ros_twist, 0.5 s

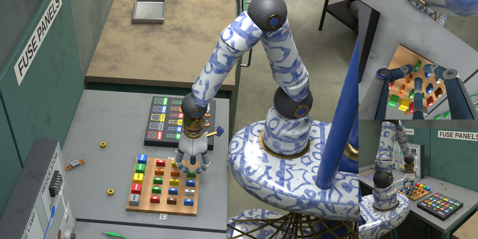R 331 128 65, -1 -1 -100, -12 99 -1, 27, tips 0 -21 146, 18 11 147, -19 11 146. Base. Camera 181 1155 1212, 14 -72 -68, -98 -20 1

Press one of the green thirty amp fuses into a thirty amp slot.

twist: {linear: {x: 0.001, y: 0.000, z: -0.013}, angular: {x: 0.00, y: 0.00, z: 0.00}}
gripper: {position: 0.027}
thumb: {thumb_x: 0.000, thumb_y: 0.000, thumb_z: 0.000}
index: {index_x: 0.000, index_y: 0.000, index_z: 0.000}
middle: {middle_x: 0.000, middle_y: 0.000, middle_z: 0.000}
cmd_vel: {linear: {x: 0.000, y: 0.000}, angular: {z: 0.000}}
